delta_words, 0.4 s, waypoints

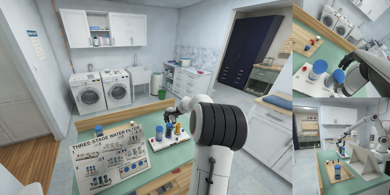R 186 617 690, 0 100 0, -28 0 96, 63, tips 21 24 177, 33 108 178, 9 109 178, -14 57 94, -30 55 85. Base. Camera 1644, 0 48 88, 100 0 0

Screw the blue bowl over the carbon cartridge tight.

R right 1 down 1 away 1 ccw 29 close 1t500502500i500498500m500499500r500500500l500500500
